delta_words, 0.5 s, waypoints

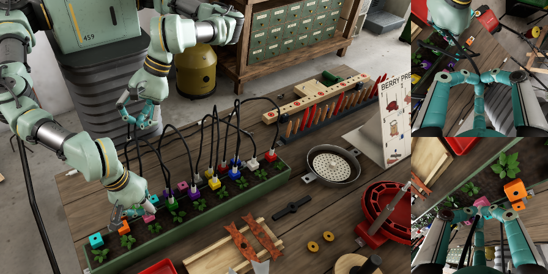R -157 680 427, 25 96 11, -80 14 58, 7, tips 0 -12 144, 9 5 144, -11 6 144. L -176 506 565, -40 89 -24, -88 -44 -16, 3, tips 0 11 133, 6 -5 132, -9 -5 133. Base. Camera 802, 0 70 72, 100 0 0

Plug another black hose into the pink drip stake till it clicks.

R up 2 tipaway 0 open 18t500526482i469482473m532481472 L right 0 tipaway 0 close 3t500493495i493506494m510506493 B500500500
